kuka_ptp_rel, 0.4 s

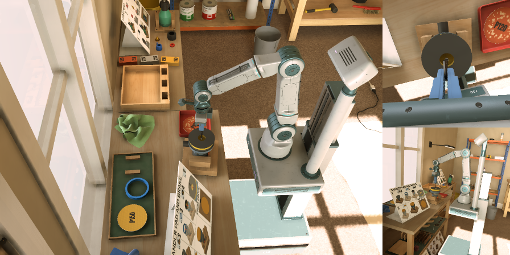R joints -1 2 0 117 0 63 12, 427 6 249, -4 -1 -100, -18 -98 1, 4. Torso joints 481. Base. Camera 578 1077 1530, -6 -64 -77, -100 7 2

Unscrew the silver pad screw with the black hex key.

PTP_REL {A1 0.05, A2 -1.33, A3 0.16, A4 1.88, A5 -0.21, A6 -2.48, A7 -16.18}
GRIP(0.1)
